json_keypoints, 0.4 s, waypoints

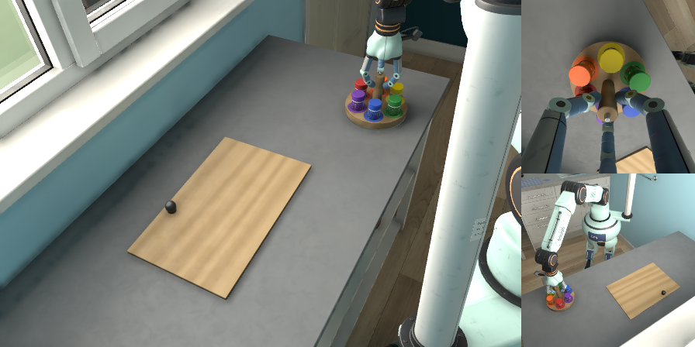R 615 -83 106, 1 -1 -100, -88 48 -1, 24, tips 0 -20 147, 17 10 147, -17 10 147. Base. Camera -308 482 854, 68 -16 -72, -29 -96 -6
{"arm": {"points": [614.0, -82.3, 225.7, 634.6, -93.4, 106.0, 595.9, -72.5, 105.5], "thumb": [0.0, -20.2, 147.0], "index": [17.3, 9.7, 147.0], "middle": [-17.4, 9.8, 146.9]}, "base": [0.0, 0.0, 0.000]}

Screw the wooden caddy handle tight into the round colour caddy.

{"arm": {"points": [614.5, -82.0, 225.2, 626.9, -88.9, 105.4, 604.6, -76.8, 105.1], "thumb": [0.0, -3.1, 138.7], "index": [-3.4, -1.9, 134.9], "middle": [2.4, -1.6, 134.7]}, "base": [-0.1, -0.2, 0.000]}
